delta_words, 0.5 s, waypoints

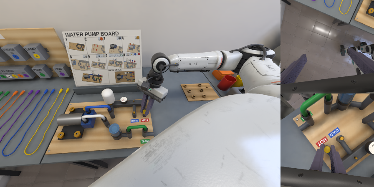R 23 450 269, -19 96 -21, -76 0 65, 18. L -502 240 -104, 0 100 0, 83 0 56, 128. Base. Head -34 49. Camera 510, 0 76 66, 100 0 0

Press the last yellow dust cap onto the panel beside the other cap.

R right 1 up 3 away 1 tipaway 0 open 15 L right 0 B500500500
